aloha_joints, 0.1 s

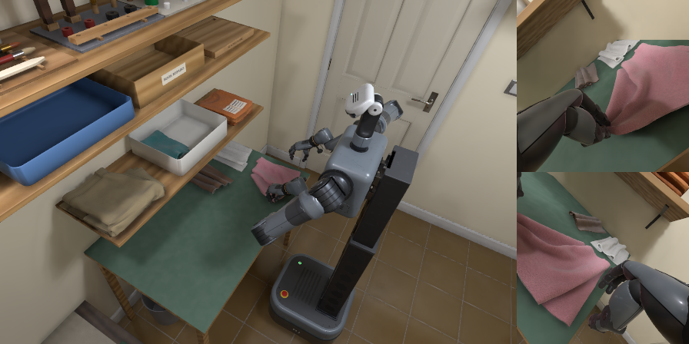R joints -38 81 -18 120 1 -15 64, 369 -374 98, 5 0 -100, 97 24 5, 50, tips 17 13 124, 27 80 125, 6 80 125, -16 80 121. L joints 35 28 -96 111 -9 -85 103, 360 -53 69, 5 -1 -100, -100 7 -5, 0, tips 16 -40 124, 24 -56 126, 6 -58 124, -13 -49 121. Torso joints 748. Base. Camera -8 998 1365, 29 -64 -71, -88 -47 7
[0.617, 0.485, -1.673, 1.929, -0.152, -1.477, 1.791, 0.00, 0.016, -0.040, 0.124, 0.024, -0.056, 0.126, 0.006, -0.058, 0.124, -0.013, -0.049, 0.121, -0.665, 1.421, -0.314, 2.090, 0.014, -0.256, 1.110, 0.52, 0.017, 0.013, 0.124, 0.027, 0.080, 0.125, 0.006, 0.080, 0.125, -0.016, 0.080, 0.121, 0.748, 0.000, 0.000, 0.000]

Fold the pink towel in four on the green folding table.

[0.614, 0.570, -1.670, 1.979, -0.160, -1.442, 1.789, 0.00, 0.022, -0.073, 0.107, 0.022, -0.031, 0.115, 0.006, -0.050, 0.120, -0.013, -0.049, 0.121, -0.647, 1.376, -0.338, 2.104, -0.006, -0.306, 1.110, 0.52, 0.017, 0.013, 0.124, 0.026, 0.080, 0.125, 0.006, 0.080, 0.125, -0.015, 0.080, 0.121, 0.748, 0.000, 0.000, 0.000]
